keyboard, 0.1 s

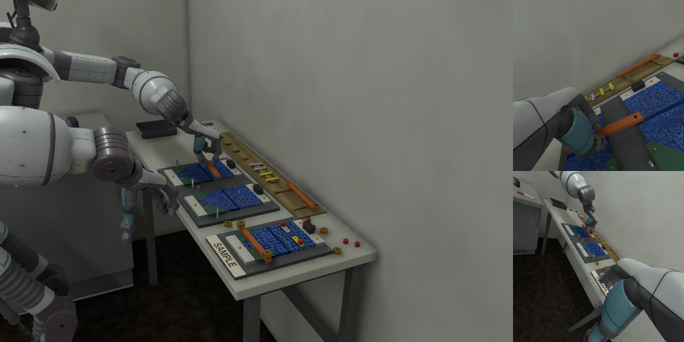R -242 629 1055, 0 100 1, 49 -1 87, 119, tips 21 -14 152, 30 130 154, 6 130 155. L -153 745 1661, 2 100 0, -86 2 -52, 0, tips 21 -44 153, 25 -74 154, 9 -56 79. Base. Camera 824, 1 42 91, 100 -2 0

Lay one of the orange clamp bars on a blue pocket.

L> a19 w8 x1 thumb 1 0 0
